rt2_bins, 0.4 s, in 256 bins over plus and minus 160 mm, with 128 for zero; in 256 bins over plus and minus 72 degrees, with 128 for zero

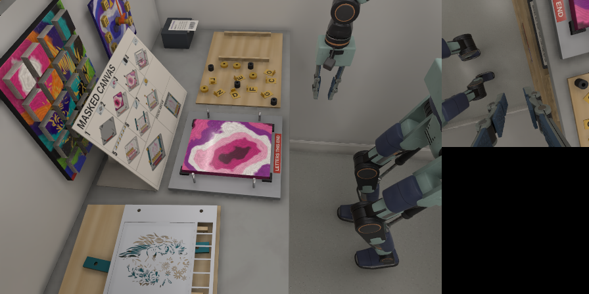R 391 -58 105, 0 -1 -100, 100 -4 0, 32. Base. Camera 587 718 799, 11 -61 -78, -99 -11 -6

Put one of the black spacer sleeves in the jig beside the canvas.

0 128 128 128 128 128 128 196 203 106 128
